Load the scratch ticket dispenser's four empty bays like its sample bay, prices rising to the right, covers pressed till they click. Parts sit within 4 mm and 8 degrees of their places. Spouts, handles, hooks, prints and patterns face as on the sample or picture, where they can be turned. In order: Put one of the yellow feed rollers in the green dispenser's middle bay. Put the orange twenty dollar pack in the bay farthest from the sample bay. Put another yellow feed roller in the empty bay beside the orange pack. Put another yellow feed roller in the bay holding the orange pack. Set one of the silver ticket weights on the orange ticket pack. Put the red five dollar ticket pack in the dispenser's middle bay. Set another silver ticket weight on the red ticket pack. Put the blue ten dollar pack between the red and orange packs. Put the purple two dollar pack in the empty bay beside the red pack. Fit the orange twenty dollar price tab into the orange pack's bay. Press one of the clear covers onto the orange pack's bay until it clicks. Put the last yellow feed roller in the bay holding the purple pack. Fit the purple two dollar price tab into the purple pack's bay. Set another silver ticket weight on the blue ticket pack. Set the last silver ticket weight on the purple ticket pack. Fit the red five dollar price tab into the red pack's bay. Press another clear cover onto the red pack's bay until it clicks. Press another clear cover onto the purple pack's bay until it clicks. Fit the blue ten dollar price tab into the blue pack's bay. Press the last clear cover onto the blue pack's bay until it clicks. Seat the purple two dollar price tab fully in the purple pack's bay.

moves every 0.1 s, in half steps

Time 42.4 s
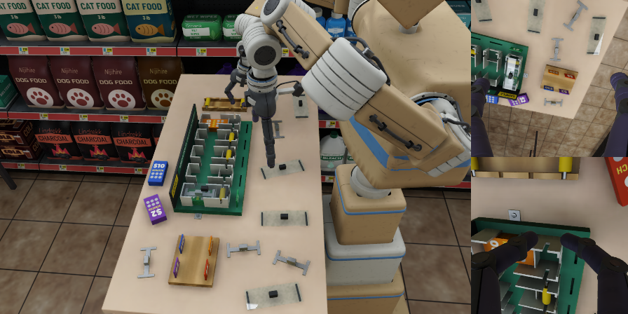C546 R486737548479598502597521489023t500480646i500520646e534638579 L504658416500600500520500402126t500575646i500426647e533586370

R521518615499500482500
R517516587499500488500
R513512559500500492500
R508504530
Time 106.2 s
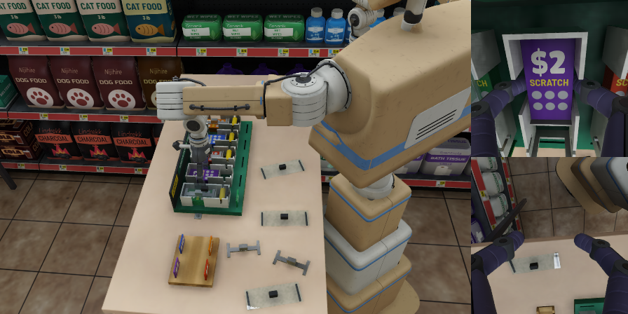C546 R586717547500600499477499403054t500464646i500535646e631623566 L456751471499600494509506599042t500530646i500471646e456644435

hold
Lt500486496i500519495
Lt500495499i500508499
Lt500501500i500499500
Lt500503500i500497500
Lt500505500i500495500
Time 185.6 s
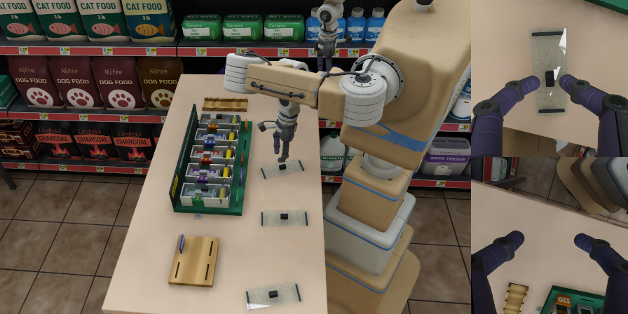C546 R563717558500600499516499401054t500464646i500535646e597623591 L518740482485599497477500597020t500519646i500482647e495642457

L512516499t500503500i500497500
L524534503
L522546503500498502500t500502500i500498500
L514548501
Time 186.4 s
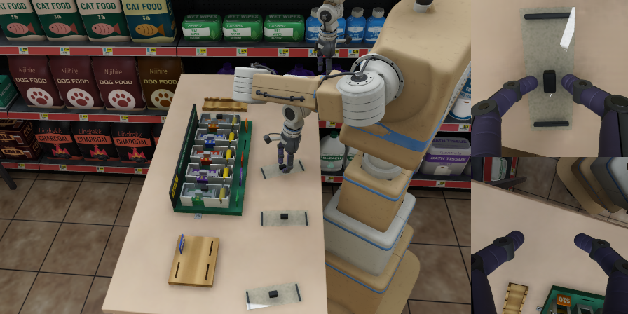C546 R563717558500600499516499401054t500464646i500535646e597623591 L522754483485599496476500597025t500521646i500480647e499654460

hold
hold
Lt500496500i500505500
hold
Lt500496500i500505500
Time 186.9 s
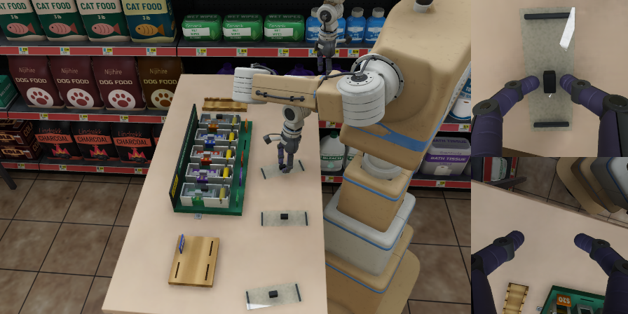C546 R563717558500600499516499401054t500464646i500535646e597623591 L522754483485599496476500597022t500519646i500481647e499654460

Lt500496500i500505500
Lt500496500i500505500
Lt500496500i500505500
Lt500496500i500505500
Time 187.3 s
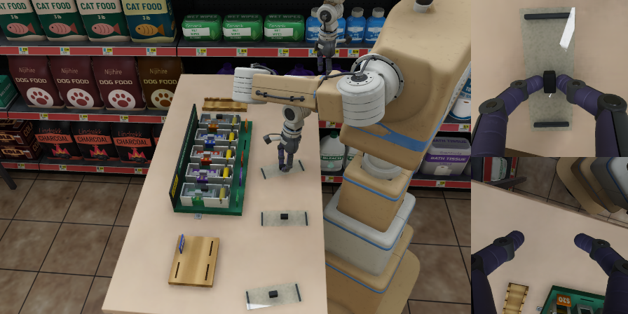C546 R563717558500600499516499401054t500464646i500535646e597623591 L522754483485599496476500597011t500514646i500487647e499654460

Lt500496498i500508497
Lt500486494i500522489
Lt500477488i500534479
L500486498t500475486i500536476e496486504
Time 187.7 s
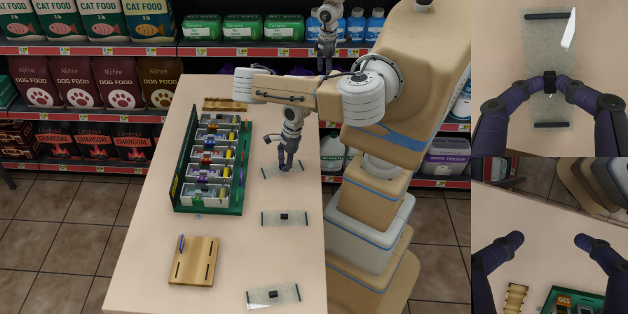C546 R563717558500600499516499401054t500464646i500535646e597623591 L522754483485599496476500597007t500513646i500489646e499654460

L500466498t500475486i500536477
L486442501500502500500
L456422506500508500500
L424420510500514500500
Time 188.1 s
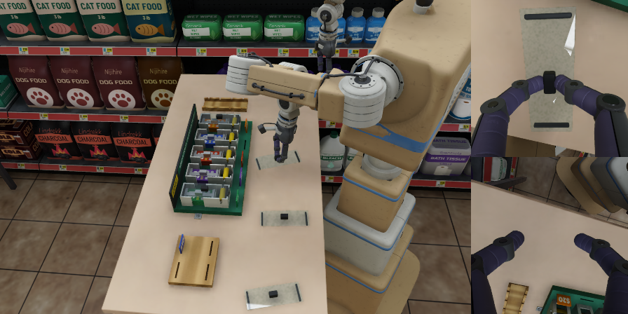C546 R563717558500600499516499401054t500464646i500535646e597623591 L516742484484599497479500598007t500512645i500489646e496645458

L403438512500518500500
L387454514500522500500
L381468517500524500500
L381478517500524500500
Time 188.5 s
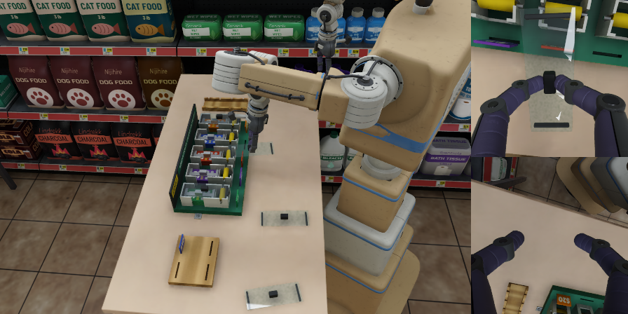C546 R563717558500600499516499401054t500464646i500535646e597623591 L496734487485599499493500600006t500512645i500489646e489634448

L377486517500524500500
L385494515500520502500e500494498
L387498516500516502500e505500514
L411508513502512502500
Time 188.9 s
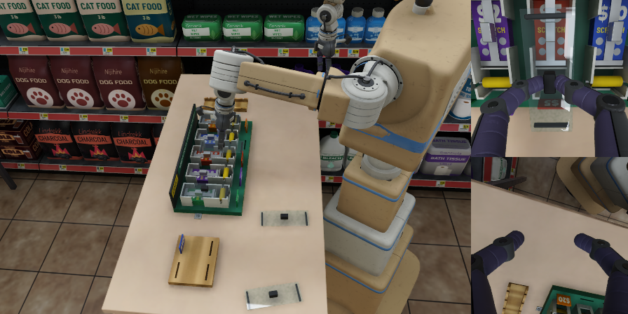C546 R563716558500600500516499401054t500464646i500535646e597623591 L469733491485599501508500600006t500512645i500489646e488633446

L444520507
L476520501
L494510498
L502500500500500502500
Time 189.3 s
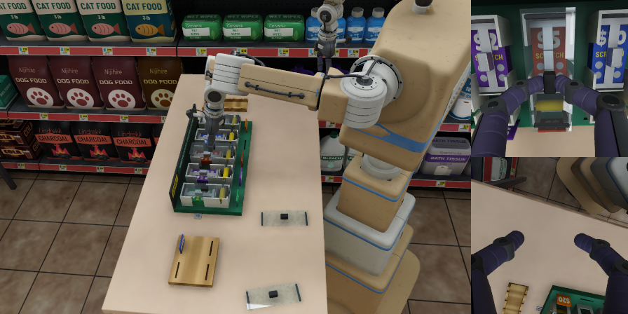C546 R563717558500600500516499401054t500464646i500535646e597623591 L463737492485599502509500600006t500512645i500489646e489636448

hold
hold
L504500498
L506502498498500502500
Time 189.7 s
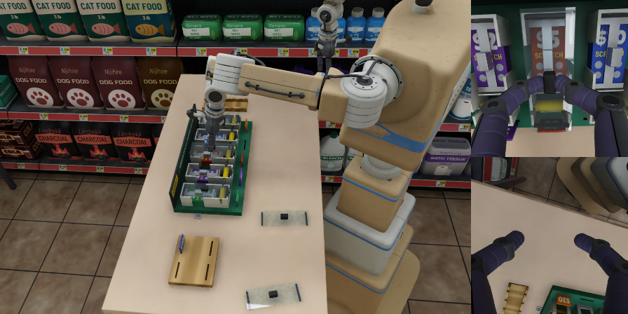C546 R563717558500600499516499401054t500464646i500535646e597623591 L463737492484599502509500600006t500512645i500489646e489636448

L506504498
L506506498
L504508498
L502510498
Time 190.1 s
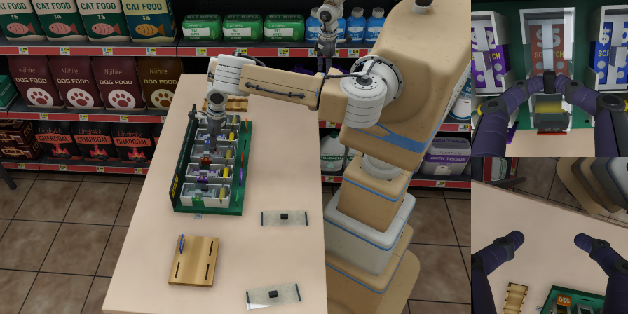C546 R563717558500600499516499401054t500464646i500535646e597623591 L464739492483599501509501600006t500512645i500489646e490637449

L502510498
L504508498
L504512498
L504516498
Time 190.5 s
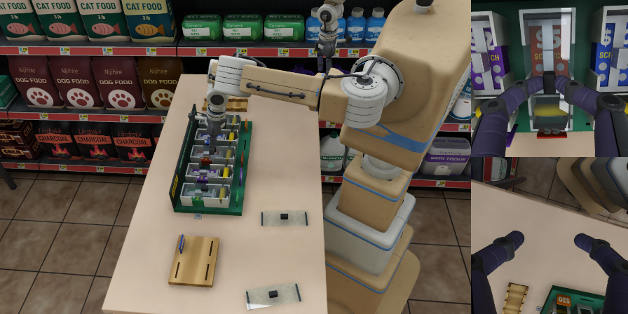C546 R563717558500600500516499401054t500464646i500535646e597623591 L464740492483599501509501600006t500512645i500489646e490639449

L504520498
L504524498
L504528498
L504532498
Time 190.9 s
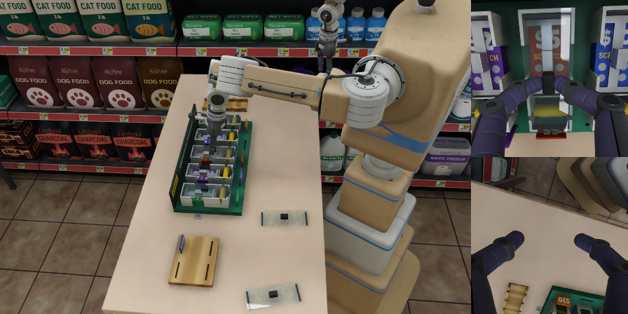C546 R563717558500600499516499401054t500464646i500535646e597624591 L464740492483599501509501600007t500511644i500488645e490639450

L498500498500500500500
hold
hold
L500500498
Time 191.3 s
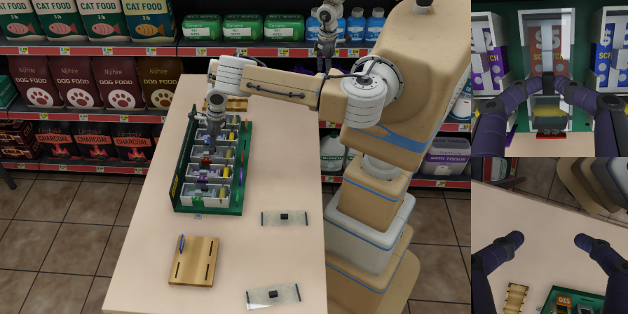C546 R563717558501600499516499401054t500464646i500535646e597624591 L463740492483599500509501600006t500511644i500488645e490639450

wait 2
L500500498t500480490i500532482
L500498496t500491496i500515494
Lt500501500i500499500
L500496496t500503500i500497500
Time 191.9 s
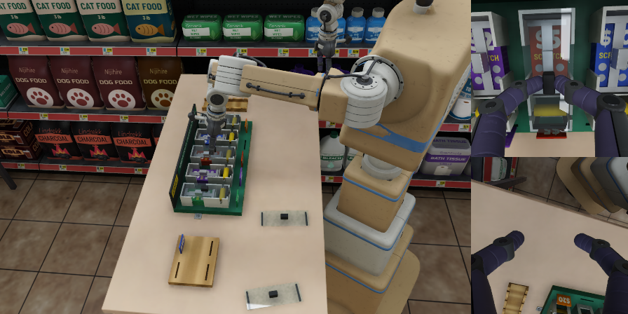C546 R563717558500600499516499401054t500464646i500535646e597623591 L463740492483599501509501600008t500512645i500487646e490639449

L500488496t500504500i500495500
L502478492t500507500i500493500
L510464471t500508501i500494501
L521458441t500505501
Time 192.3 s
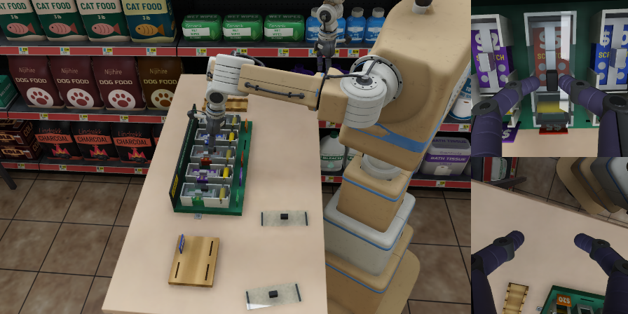C546 R563717558500600499516499401054t500464646i500535646e597623591 L464736490483599501509501600022t500519645i500481646e489635446

L528468402500498496500e468482400
L535484378502496492500e473494377
L538496364501494490500
L540502359501492490500
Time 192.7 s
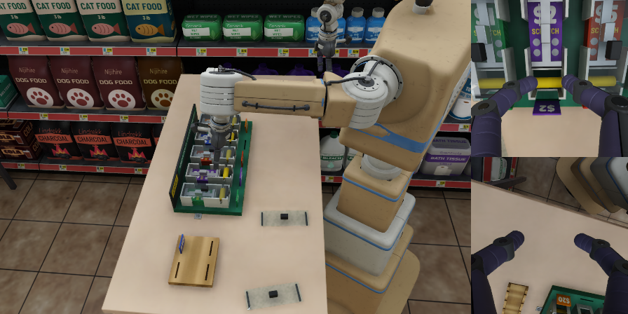C546 R563717558500600499516499401054t500464646i500535646e597623591 L470732467486599502507499600025t500521646i500479647e483632422

L542506361499492488500e506516365
L542508363499492486500
L540510363499492486500
L542514363501490486500
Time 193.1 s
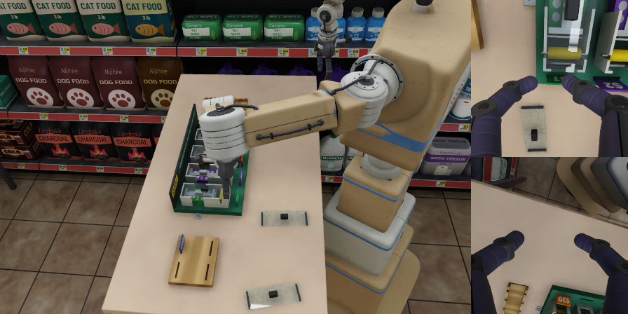C546 R563717558500600500516499401054t500464646i500535646e597623591 L478734439495600502501498600025t500521646i500479647e487635393

L540514363501490486500e561520380
L540514363499490486500e572520388
L540514365499492486500
L542514363499492486500
